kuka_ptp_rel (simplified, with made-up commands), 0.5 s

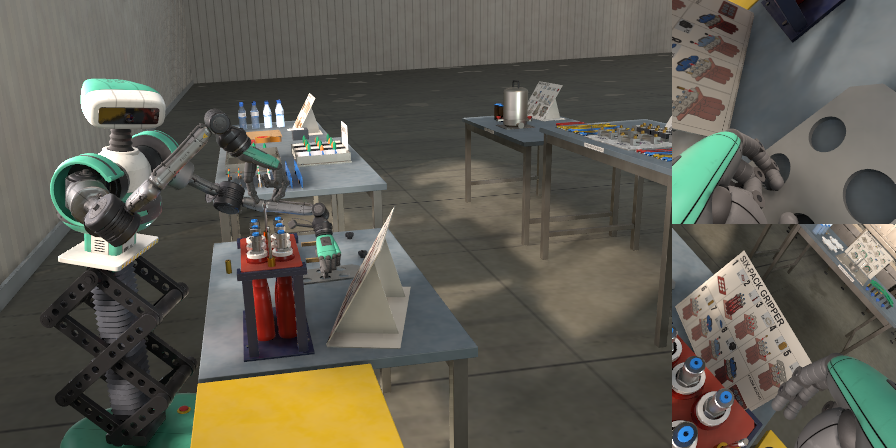R joints 89 54 -41 87 83 -93 -5, 565 -289 410, 0 -1 -100, 84 54 -1, 32, tips 15 23 124, 23 70 125, 7 70 126, -10 40 66, -22 39 60. L joints 51 35 -38 58 84 -70 -71, 586 255 -4, 0 0 -100, -35 94 0, 12, tips 17 -28 107, 18 -64 108, 6 -45 63, -10 -42 56, -22 -41 51. Torso joints 216. Base. Camera 1014 -1834 799, -17 94 -28, 99 16 -5

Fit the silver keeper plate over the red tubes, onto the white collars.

R: PTP_REL {A1 -0.08, A2 0.15, A3 0.07, A4 0.17, A5 0.08, A6 0.02, A7 0.04}
R: GRIP(32.4)
L: PTP_REL {A1 0.09, A2 1.23, A3 0.35, A4 2.65, A5 -0.02, A6 -1.05, A7 1.96}
L: GRIP(0.0)
L: SET_thumb({thumb_x -0.7, thumb_y 8.0, thumb_z 4.6})
L: SET_index({index_x -1.9, index_y -7.5, index_z 6.0})
L: SET_middle({middle_x 0.0, middle_y -1.0, middle_z -1.9})
L: SET_little({little_x -0.7, little_y -1.8, little_z -1.6})
